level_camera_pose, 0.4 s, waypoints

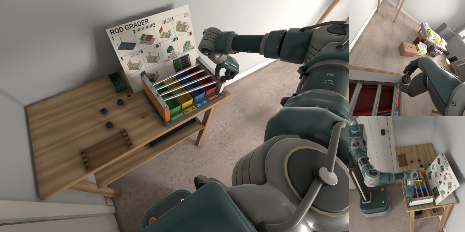R 226 519 527, 0 100 1, 99 0 16, 31, tips 18 25 124, 23 70 125, 6 72 126, -10 43 56, -22 42 51. Base. Head -32 59. Camera 628, 0 86 52, 100 0 0
R557630382500600501599500516031t500500500i500500500m500500500r500500500l500500500 B500500500 E500500

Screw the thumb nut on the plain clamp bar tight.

R557630381500600501552500586030t497500500i500498500m500497499r500498510l501497508
